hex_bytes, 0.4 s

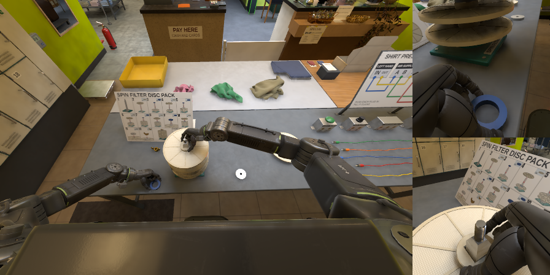R -92 535 320, -47 82 -33, -58 0 82, 32, tips 13 9 105, 12 68 105, 5 38 53, -9 36 47, -18 35 43. L -268 731 199, 41 82 -41, -71 0 -70, 33, tips 13 -7 105, 13 -70 106, 5 -36 62, -9 -34 56, -18 -33 50. Base. Head -1 56. Camera 742, 0 83 56, 100 0 0

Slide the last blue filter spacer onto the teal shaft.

7C1800856800800800CA58008008008008008008008008008008008008008008007FF7FA8008088017FAC968037CD8008028328018008008008017FF7F37FD8017F3800800800800800
